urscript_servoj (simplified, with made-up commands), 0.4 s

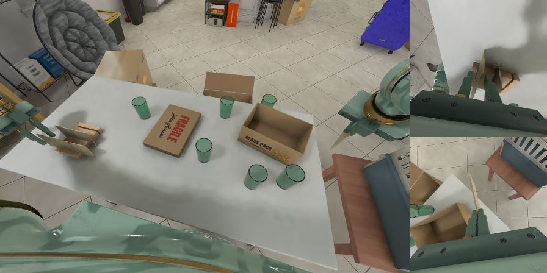R joints 87 57 -77 120 103 -121 -46, 496 -296 991, 35 -23 -91, -55 -84 0, 1. L joints 59 86 -77 53 155 -104 -96, 302 642 867, -7 -43 -90, 100 1 -8, 26. Torso joints 307. Base. Head 15 56. Camera 147 19 1331, 55 15 -83, 26 -97 0
right: servoj([1.5098, 0.9952, -1.3434, 2.0952, 1.7903, -2.1097, -0.8063])
right: rq_move(252)
left: servoj([1.0234, 1.5008, -1.3401, 0.9334, 2.7040, -1.8234, -1.6673])
left: rq_move(195)
set_torso([0.307])
set_base([0.000, 0.000, 0.0000])
set_head([0.2621, 0.9697])

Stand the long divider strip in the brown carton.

right: rq_move(255)
left: servoj([1.0257, 1.5050, -1.3388, 0.9451, 2.6912, -1.8161, -1.6599])
left: rq_move(255)
set_base([0.000, 0.000, -0.0004])
